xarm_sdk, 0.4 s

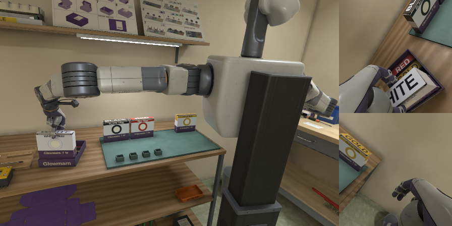R 517 -259 226, 9 2 -100, 96 26 9, 55, tips 15 11 124, 23 82 125, 6 82 126, -10 40 66, -21 39 60. L 296 753 158, -16 15 -97, -99 3 17, 39, tips 15 -19 124, 23 -74 126, 6 -74 125, -10 -43 56, -22 -41 51. Camera -603 414 564, 93 -19 -31, -18 -98 7
right.set_servo_cartesian([516.9, -259.1, 226.0, 174.7, 0.1, 105.0])
right.set_gripper_position(491)
right.move_thumb(14.8, 11.3, 124.5)
right.move_index(23.3, 81.6, 125.4)
right.move_middle(5.7, 82.0, 125.8)
right.move_ring(-9.7, 40.2, 66.1)
right.move_little(-21.1, 39.2, 59.7)
left.set_servo_cartesian([296.5, 752.8, 158.2, 170.1, 8.3, -93.3])
left.set_gripper_position(349)
left.move_thumb(14.9, -19.4, 124.2)
left.move_index(23.2, -74.2, 125.7)
left.move_middle(6.3, -73.5, 125.3)
left.move_ring(-9.7, -43.0, 55.8)
left.move_little(-21.9, -41.5, 51.3)

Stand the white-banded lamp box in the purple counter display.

right.set_servo_cartesian([516.9, -259.2, 225.9, 174.7, 0.1, 105.0])
right.set_gripper_position(488)
right.move_thumb(14.7, 11.7, 124.3)
right.move_index(23.3, 81.5, 125.5)
right.move_middle(5.6, 82.0, 125.9)
right.move_ring(-9.8, 40.6, 65.9)
right.move_little(-20.5, 39.2, 59.6)
left.set_servo_cartesian([296.9, 752.3, 132.1, 170.2, 8.4, -93.3])
left.set_gripper_position(220)
left.move_thumb(16.2, -35.5, 121.2)
left.move_index(22.4, -65.5, 124.3)
left.move_middle(6.2, -64.8, 123.0)
left.move_ring(-9.9, -42.3, 56.0)
left.move_little(-21.5, -41.5, 51.3)
